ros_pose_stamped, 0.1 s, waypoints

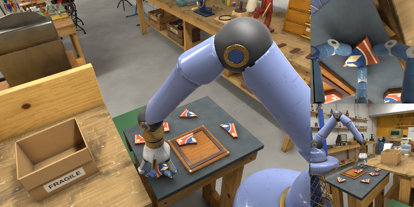R 412 270 7, 0 0 -100, 88 48 0, 39, tips 0 -28 133, 24 14 133, -23 14 133. Base. Camera -45 410 693, 74 -26 -63, -42 -90 -12
pose: {position: {x: 0.4123, y: 0.2703, z: 0.0075}, orientation: {x: -0.509, y: -0.861, z: 0.001, w: 0.000}}
gripper: {position: 0.0390}
thumb: {thumb_x: 0.0000, thumb_y: -0.0279, thumb_z: 0.1333}
index: {index_x: 0.0239, index_y: 0.0137, index_z: 0.1331}
middle: {middle_x: -0.0233, middle_y: 0.0137, middle_z: 0.1335}
base: {forward: 0.0000, left: 0.0000, turn_left: 0.000}

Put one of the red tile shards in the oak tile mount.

pose: {position: {x: 0.4123, y: 0.2702, z: 0.0071}, orientation: {x: -0.505, y: -0.863, z: 0.005, w: -0.002}}
gripper: {position: 0.0231}
thumb: {thumb_x: 0.0000, thumb_y: -0.0212, thumb_z: 0.1304}
index: {index_x: 0.0165, index_y: 0.0097, index_z: 0.1287}
middle: {middle_x: -0.0163, middle_y: 0.0097, middle_z: 0.1290}
base: {forward: -0.0001, left: 0.0001, turn_left: 0.001}
